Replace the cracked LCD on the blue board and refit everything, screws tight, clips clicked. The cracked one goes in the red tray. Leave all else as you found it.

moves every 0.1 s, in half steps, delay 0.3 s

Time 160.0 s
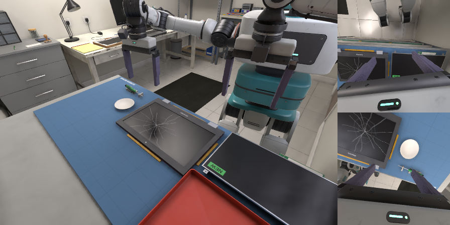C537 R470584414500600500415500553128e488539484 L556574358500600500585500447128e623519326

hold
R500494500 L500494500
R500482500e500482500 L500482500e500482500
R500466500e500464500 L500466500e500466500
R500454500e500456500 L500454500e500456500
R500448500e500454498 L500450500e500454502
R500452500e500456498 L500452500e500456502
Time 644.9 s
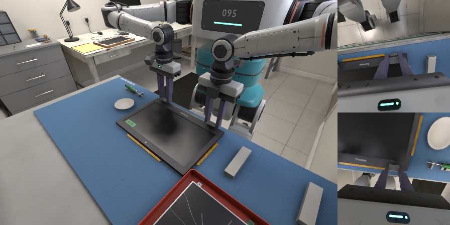C537 R494605410500600500428500570033e439529460 L537605368499600500572500431034e593514323

R498512498 L498512500
R498512498 L500512498
R500512500 L500512498
R500512500 L500512498
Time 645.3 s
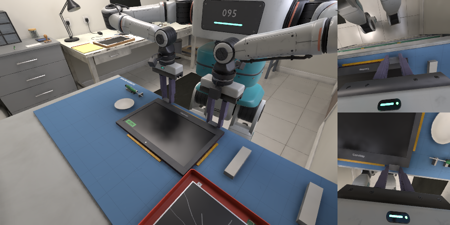C537 R496608411501600500428500570033e439531460 L539608370501600501572500431034e592516323

R500518500 L500518500500500500500e494502501
R500522500 L500522500
hold
R500522500
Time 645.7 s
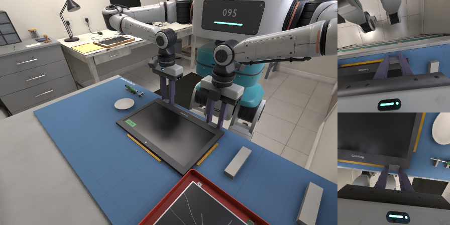C537 R495609411500600500428500570033e439531460 L538609369500600500572500431034e592516323

hold
hold
R500516500 L500516500
R500510500 L500510500
R502506500500500500500 L500504500
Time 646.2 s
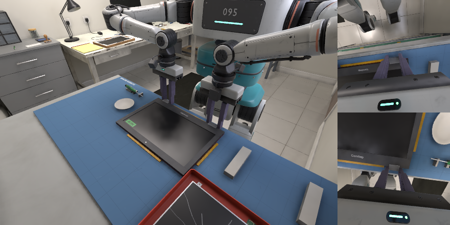C537 R495609411499600499428500570033e439531460 L539609369500600499572500431034e591516323

R502500500500500500516 L500500500500498500516
hold
L500500500500500500500
hold
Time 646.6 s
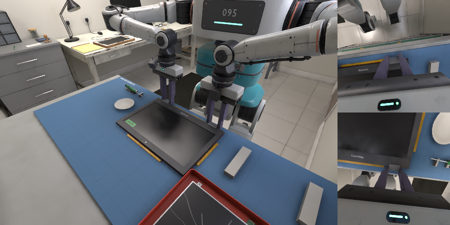C537 R495609411499600500428500570033e439532460 L539609369500600500572500431034e592516323

R502500498
hold
R502496498 L498496502
R502476498 L498476502
R502450498 L498450502
R498434502 L504434497
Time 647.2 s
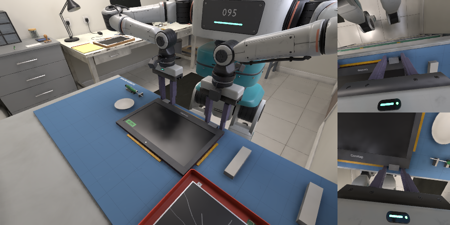C537 R495609411500600500428500570049e439531460 L539609369500600499572499431049e592515323

R495426505500500500520 L505426495500500500520
R493422509 L509422493
R492424513 L513424492
R490438512e501466522 L513438492502500498500e531468504
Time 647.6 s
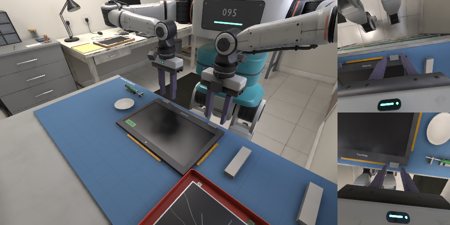C537 R495598411500600499428500570049e439525462 L539598369500600500572500431050e596508324

R493458509e502474516 L509458495e519476505
R497478505 L504478497
hold
hold
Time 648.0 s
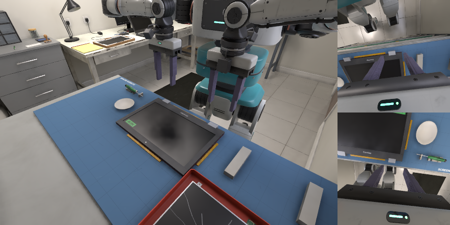C537 R493583414500600499428500570069e439518466 L541583367500600500572500431070e602502325

hold
hold
hold
hold
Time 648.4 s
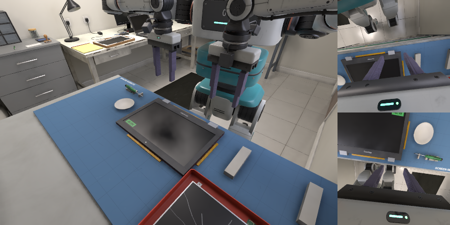C537 R493581414500600500428500570069e439517466 L542581367500600500572500431070e602501325

hold
hold
hold
hold
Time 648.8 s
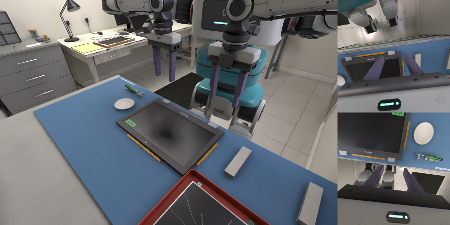C537 R493581414500600500428500570069e439517466 L542581367501600500572500431070e602501325

hold
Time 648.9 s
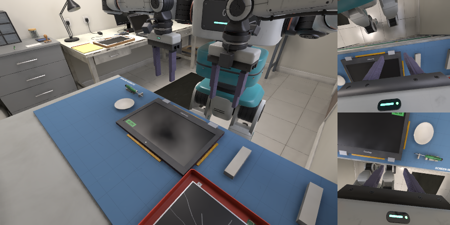C537 R493581414500600500428500570069e439517466 L542581367501600500572500431070e602501325

hold
hold
hold
hold
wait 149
done
